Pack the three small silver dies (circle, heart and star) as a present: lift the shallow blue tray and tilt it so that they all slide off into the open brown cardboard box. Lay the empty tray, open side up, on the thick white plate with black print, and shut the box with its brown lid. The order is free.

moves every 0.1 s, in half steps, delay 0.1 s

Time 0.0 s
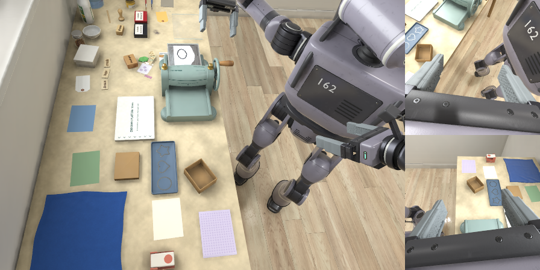C558 R526632429504552415404479483094e563649515 L596629337467567567589499545094e673633295

hold
R495502496501502498500
R489506490502504494500
R476512479505508487500
R459518467508512477500
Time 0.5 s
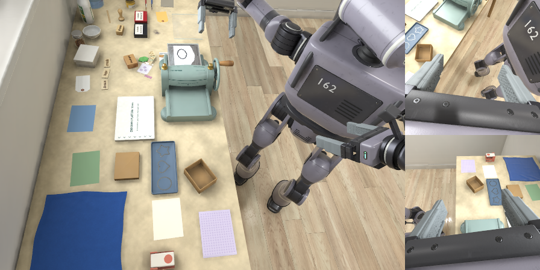C558 R524633428503553415403482485094e562649515 L596629337467567567589499545094e673633295

R447522458512516472500
R442526452512518470500
R443530451512520470500
R444536447515522469500
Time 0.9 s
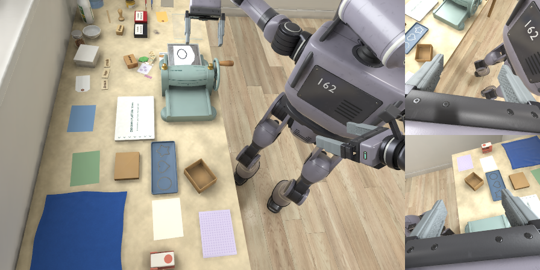C558 R514638419505559419400503496094e553642510 L596629337467567567589499545094e673633295

R446538443516524472500
R448542442516524472500
R453546441517524474500
R455548440517524474500
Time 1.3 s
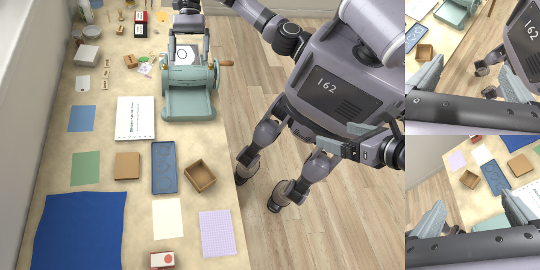C558 R503646407506567426404523513094e540639501 L596629337467567567589499545094e673633295

R458552439519526477500
R460556437520526479500
R465560437522526480500
R467562436523528483500
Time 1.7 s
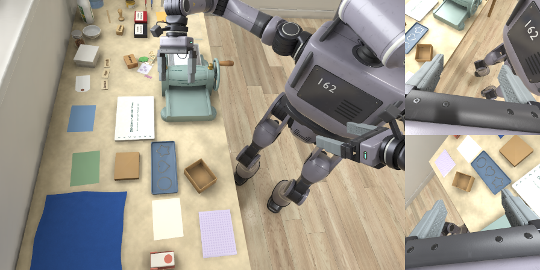C558 R494657394505576436413535534094e528640488 L596629337467567567589499545094e673633295

R470564434524530485500e459514424
R474566436524530487500e464510422
R478568435522530491500
R480570436523530493500
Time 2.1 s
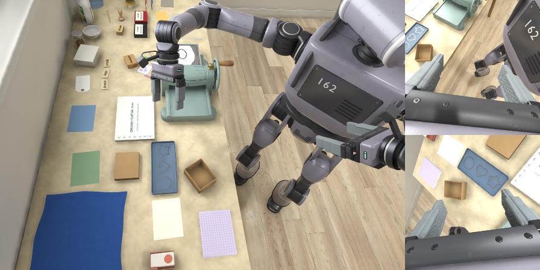C558 R488671381502586449426536557094e520644472 L596629337467567567589499545094e673633295

R483570435524532498500
R486572436523532500500
R491572435522532503500
R492570438521532507500
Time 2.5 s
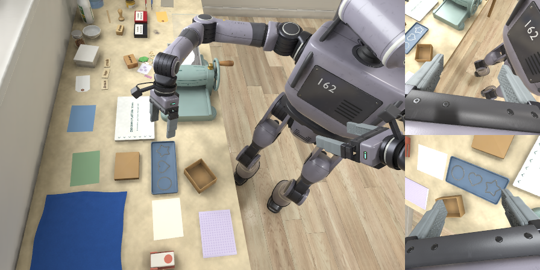C558 R485685368494593465442526577094e516647454 L596629337467567567589499545094e673633295

R495568435519534511500
R498566434518534515500
R500560432514530520500
R505556432511530523500
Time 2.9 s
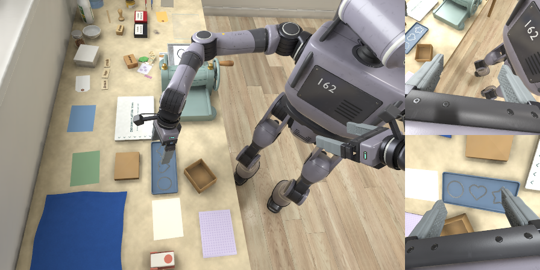C558 R484699354479596481461510591094e516650436 L596629337467567567589499545094e673633295

R510548429505528527500
R513542426502526530500
R515534427500524532500
R518526430498520531500
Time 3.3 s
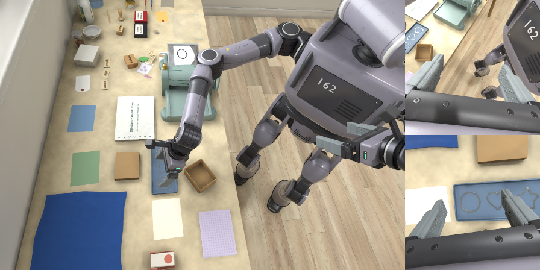C558 R485708339458590491478500598094e521654417 L596629337467567567589499545094e673633295

R515518444496514524500
R511510462497508516500
R505504480497504509500
hold
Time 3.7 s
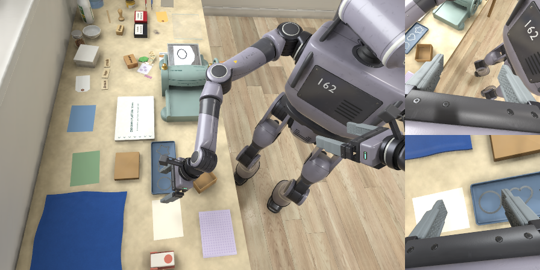C558 R488711329444583493487500599094e529656404 L596629337467567567589499545094e673633295

hold
R500500500
R500500500500500500460
R502506501500500500460
R506516500500500500460
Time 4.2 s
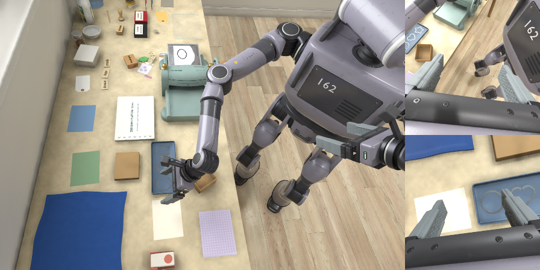C558 R488711328443582493488500599094e530657403 L596629337467567567589499545094e673633295

R510530501502500501460
R515542501502500501460
R515546501501500498460
R508540501
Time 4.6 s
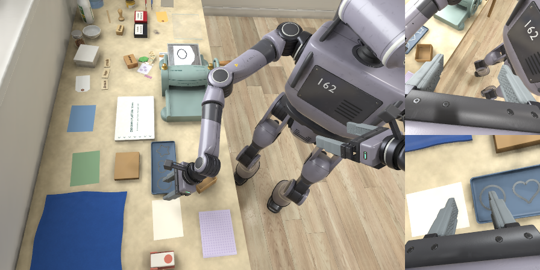C558 R490718329443582493488500599043e531659402 L596629337467567567589499545094e673633295

R502532501
R500526500
R502518501
hold
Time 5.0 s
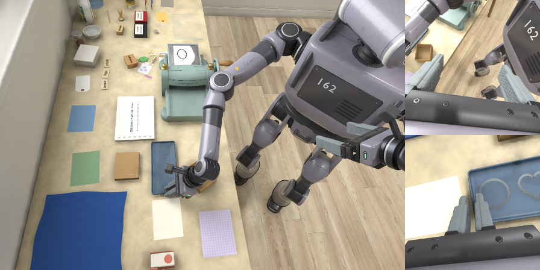C558 R491724329443582493488500599014e533663402 L596629337467567567589499545094e673633295

R500506500
R500506500500500500486
hold
hold
hold
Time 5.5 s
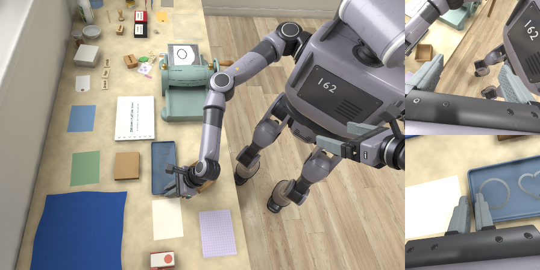C558 R491724329443582493488500599014e533663401 L596629337467567567589499545094e673633295

hold
hold
R499492502
R499476502
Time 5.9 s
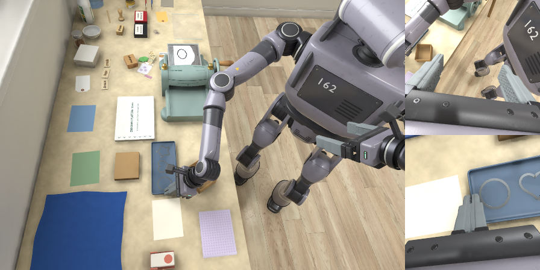C558 R491724328443582493487500599002e533663401 L596629337467567567589499545094e673633295

R503444499498498499500
R512422496498496499500
R535416485492492497500
R564424474486486497500
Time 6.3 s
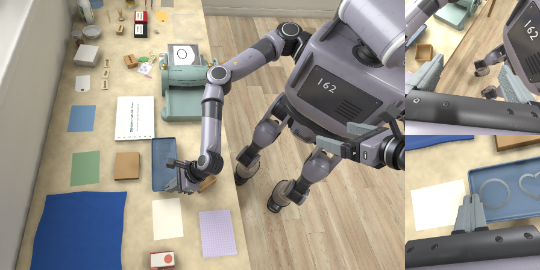C558 R493713328444582490486501599002e530658404 L596629337467567567589499545094e673633295

R585434464482480496500
R594440461479476495500
R597442464475476491500e489484513
R595440470474476491500e488484517
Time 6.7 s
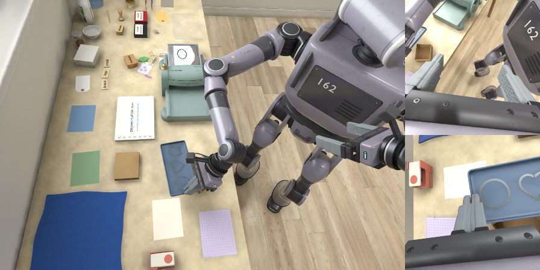C558 R511700321449581471471516595002e526654407 L596629337467567567589499545094e673633295

R588440473470478489500e486486521
R579444479470478488500e489498519
R571446484469480485500e486502527
R564448493469480485500
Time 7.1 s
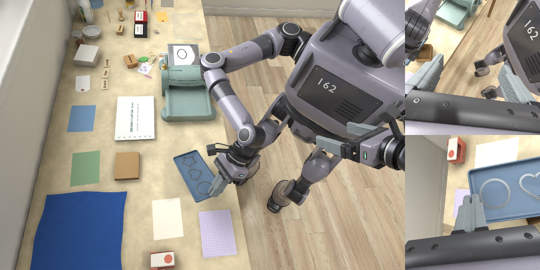C558 R529688316463577448459537583002e524652411 L596629337467567567589499545094e673633295

R554452498470482483500
R546454501471482481500
R536458506471484481500
R528462512469486481500
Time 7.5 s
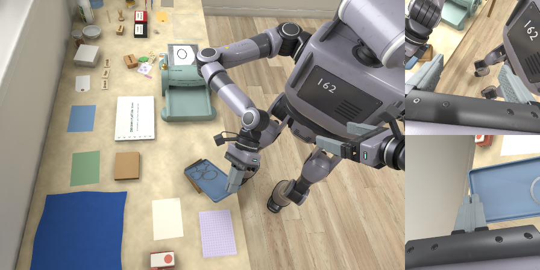C558 R540678316480567428456560567002e521653418 L596629337467567567589499545094e673633295

R516464516469488479500
R507464523469490479500
R494466530469492479500
R484470535470494477500e491510580
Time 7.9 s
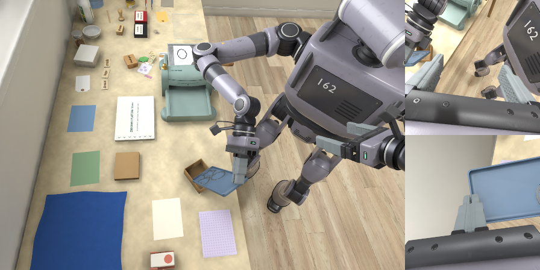C558 R543671320496551414462579548002e518657430 L596629337467567567589499545094e673633295

R477472536472496477500
R477474534473496480500
R483482526480498485500
R488490517489498490500
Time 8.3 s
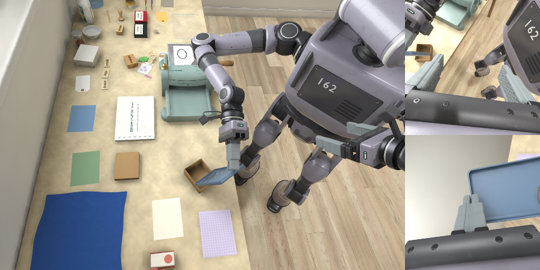C558 R539665327506533406474592530002e517659446 L596629337467567567589499545094e673633295

R493494508495500496500
hold
hold
hold
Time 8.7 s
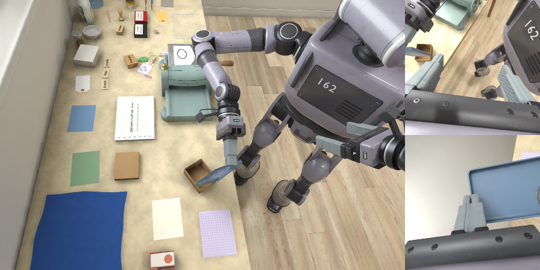C558 R538664329507529405477594527002e517660450 L596629337467567567589499545094e673633295

R496500505497500497500
R490500511494500494500
R479500522487500489500
R472498533480500485500
R464496543475500481500
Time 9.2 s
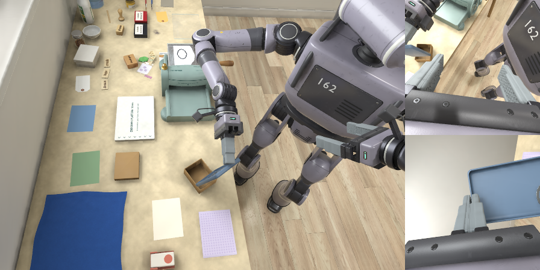C558 R536664331508524403482596523002e518660454 L596629337467567567589499545094e673633295

R461496546473500480500
R462498542475500481500
R469500536478500484500
R472500531482500485500
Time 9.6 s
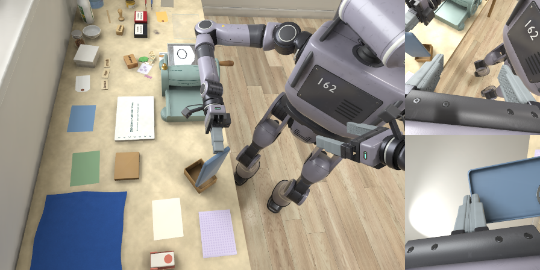C558 R529663339510505401496600505002e520659466 L596629337467567567589499545094e673633295

R475504529484500486500
R474504531484500486500
R475506529484498486500
R467504527484498484500
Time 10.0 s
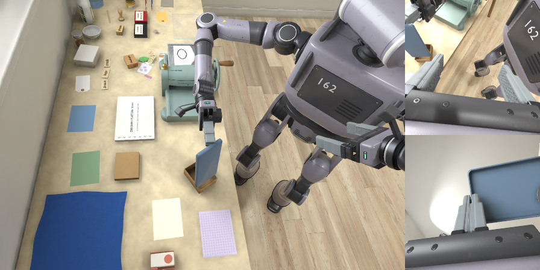C558 R523664346510492401507599492002e521656471 L596629337467567567589499545094e673633295

R462506523486498480500
R454508522486498474500
R446510521485496469500
R442514520484494467500
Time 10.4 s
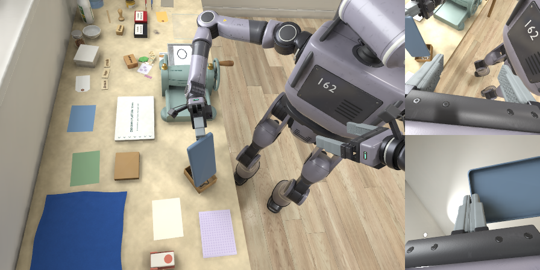C558 R515665351509480402522596482002e521655473 L596629337467567567589499545094e673633295

R442520520486494468500
R445524519486492468500
R445528517486492468500
R451528513485492469500
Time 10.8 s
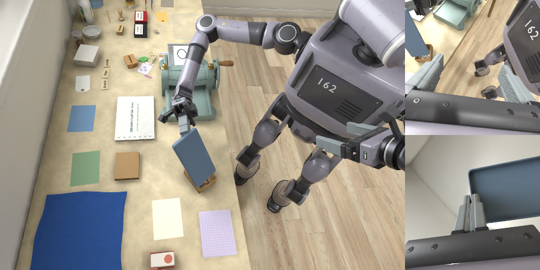C558 R503669356507468406544586474002e521658470 L596629337467567567589499545094e673633295

R456528510486494474500
R470520508489496482500
R482512504494496487500
R498500499499500497500
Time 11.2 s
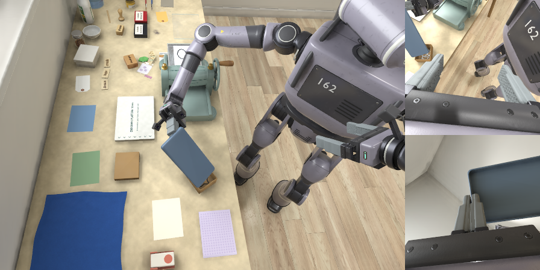C558 R494674358505458409560574470002e520663464 L596629337467567567589499545094e673633295

R512492496504502508500
R526480492507506515500
R538470488511506523500
R550464485515508531500
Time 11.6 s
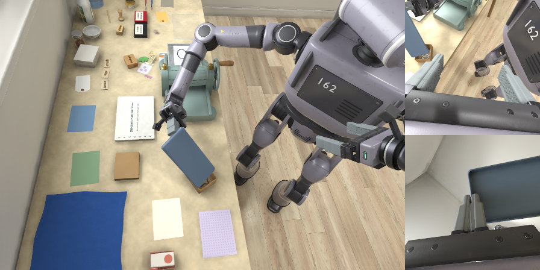C558 R496673357506460409558576470002e520662465 L596629337467567567589499545094e673633295

R553464487516508533500
R553464487516510533500
R550468485517510531500
R544472484517510531500
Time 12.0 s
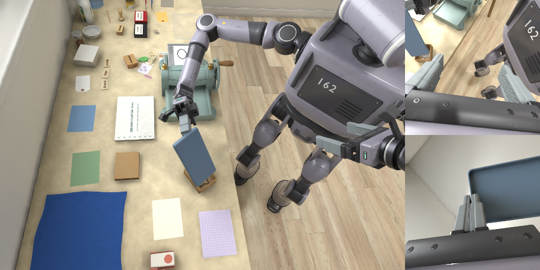C558 R507666354507472404537590476002e521656472 L596629337467567567589499545094e673633295

R534474482519510532500
R520478479522510529500
R504482476523512525500
R490484473522512522500
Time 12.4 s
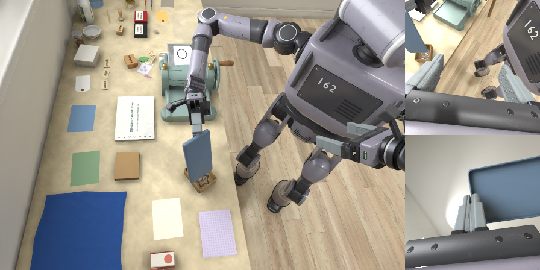C558 R514661351505487401515598488002e522653474 L596629337467567567589499545094e673633295

R484488473521512518500
R486490480517508512500
R491494488512506508500
hold
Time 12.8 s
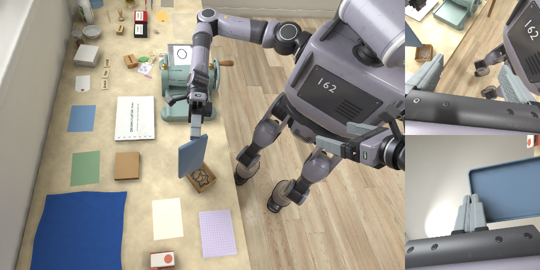C558 R512658345498502400501600502002e520652472 L596629337467567567589499545094e673633295

hold
hold
hold
R495498496504502501500
R489496490509504505500
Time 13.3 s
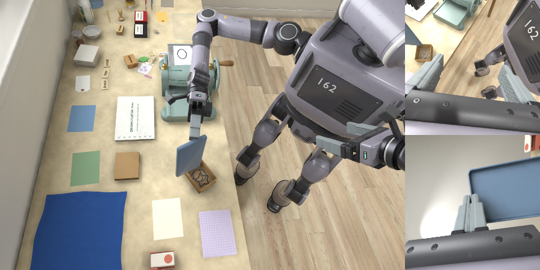C558 R511658345496504400499600504002e520652471 L596629337467567567589499545094e673633295

R479494480516508510500e489478477
R471492473521510514500
R466494476526514516500
R467500484530514517500
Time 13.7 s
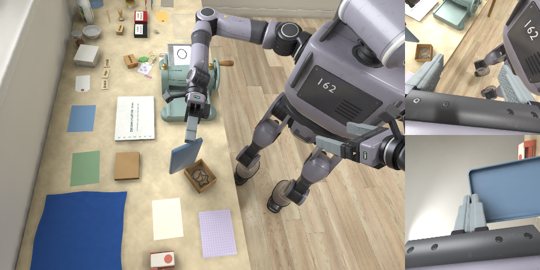C558 R507657341491514401493599514002e518648467 L596629337467567567589499545094e673633295

R472508496533514516500
R477514507533514514500
R480518514531514513500
R481520517531514513500
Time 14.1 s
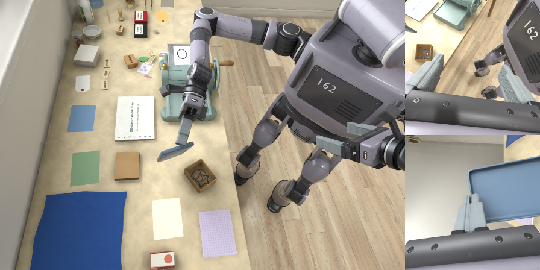C558 R501658340479534408484591538002e517645462 L596629337467567567589499545094e673633295

R478526520534514512500
R473530522534512512500
R469538527535512510500
R465544532537512511500
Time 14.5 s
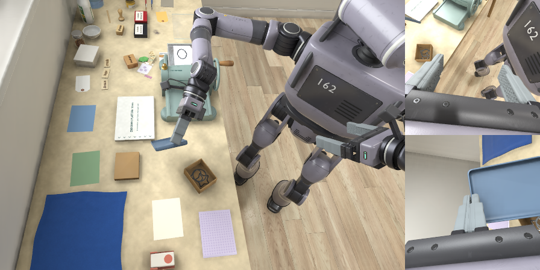C558 R496663344467552421481578559002e516643459 L596629337467567567589499545094e673633295

R462550537537512511500e500492489
R458554541537510511500e500492489 Le504498499
R455560544535510508500e499496491
R451566549537510509500
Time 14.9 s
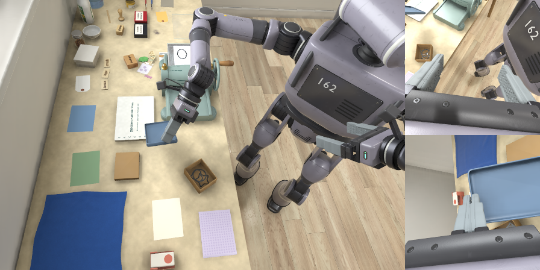C558 R488673352456567440481559579002e516642456 L596629337467567567589499545094e673633295

R446570551537508509500
R445578555538508507500
R442580558536506506500
R441582560534506506500
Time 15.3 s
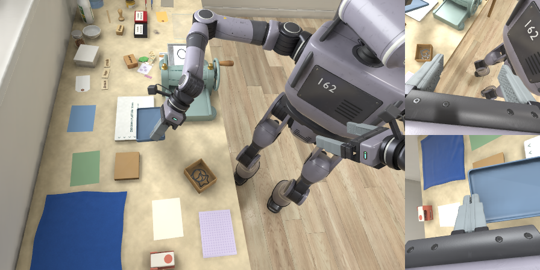C558 R477688362449577462484535592002e515643454 L596629337467567567589499545094e673633295

R441582560532506505500
R442580558530504504500
R445576555528504505500
R451566549524504504500e499512478
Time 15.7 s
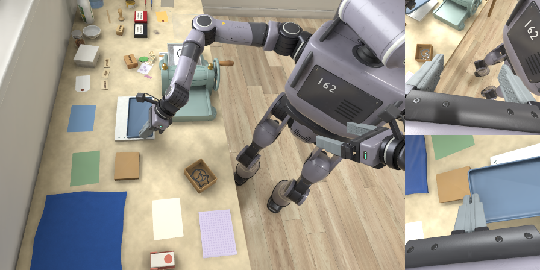C558 R465705374445582482486512598002e515647452 L596629337467567567589499545094e673633295

R465548534518502504500
R478528522510500501500
R492516512506500500500
R497504503
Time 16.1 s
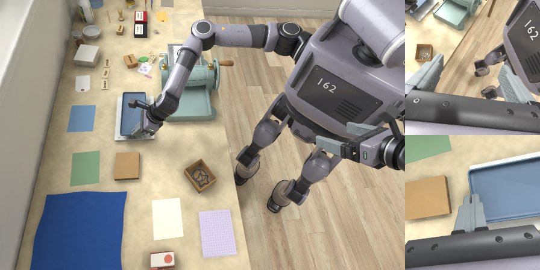C558 R457715382443582494488499599002e515649449 L596629337467567567589499545094e673633295

hold
hold
R500506500
R500512500
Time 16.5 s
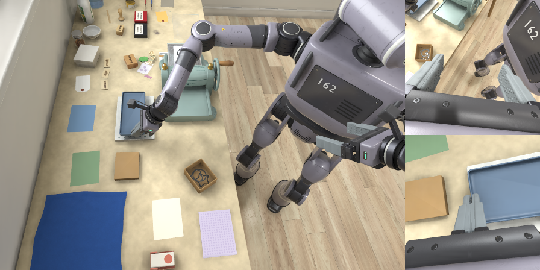C558 R456716383443582495488498599002e515649448 L596629337467567567589499545094e673633295

R500520500
R500522500
R501522503499500502500
R502516501
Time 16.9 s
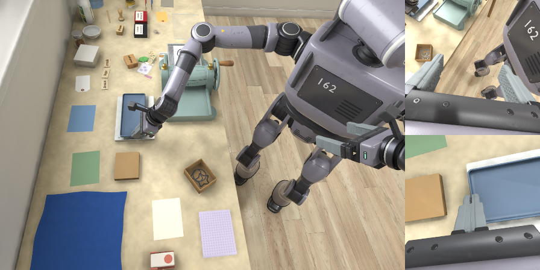C558 R456720383443582495488498599002e515651447 L596629337467567567589499545094e673633295

hold
R500502500
hold
hold
R500504500
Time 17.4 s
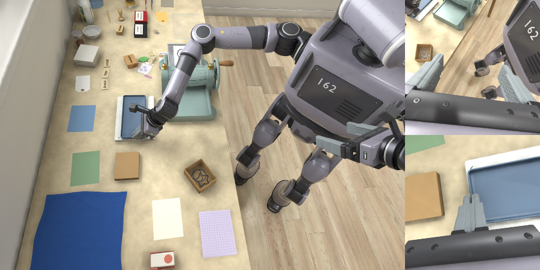C558 R456722383443582495488498599002e515652447 L596629337467567567589499545094e673633295

R500508500
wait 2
R500504500
R500498500500500500514
hold
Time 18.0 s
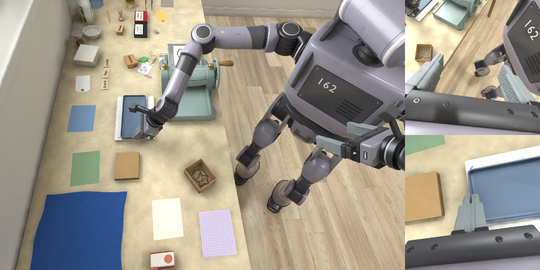C558 R456722383443582494488498599002e515652447 L596629337467567567589499545094e673633295

hold
R500498500499500502500
hold
hold
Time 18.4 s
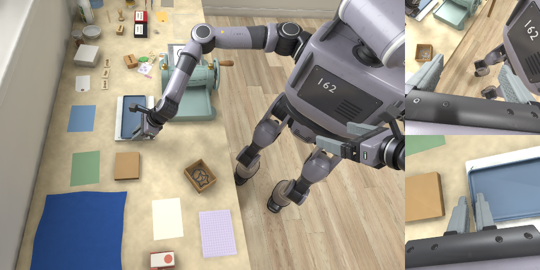C558 R456721383442581494488498599016e515652447 L596629337467567567589499545094e673633295

R500498500
R500488500
R498474499
R499460491500492500500
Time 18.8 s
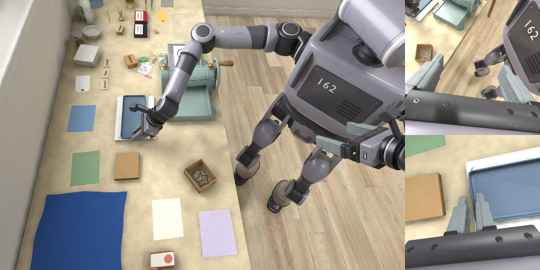C558 R456720383442581494488498599016e515652448 L596629337467567567589499545094e673633295

R498458480500484500520
R497470467500474500500
R494486458498466499500
R496494452498462499500
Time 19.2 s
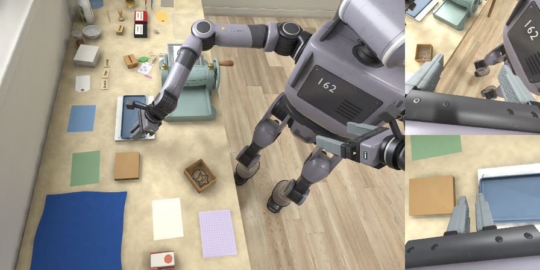C558 R456713378444582487474498597019e515649449 L596629337467567567589499545094e673633295

R496496450498460499500
R498496451500460500500
R497496453500460500500
R497494453498460499500
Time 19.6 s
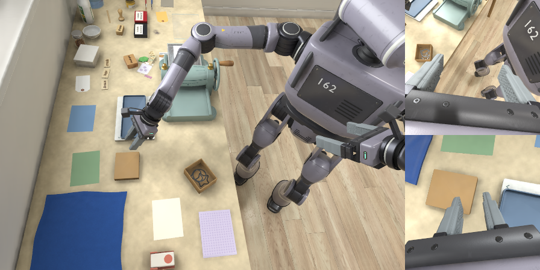C558 R455712368450582471448499586036e515650446 L596629337467567567589499545094e673633295

R497496454498462499500
R498496457498462499500
R499496461500466500500
R499496472500474500500
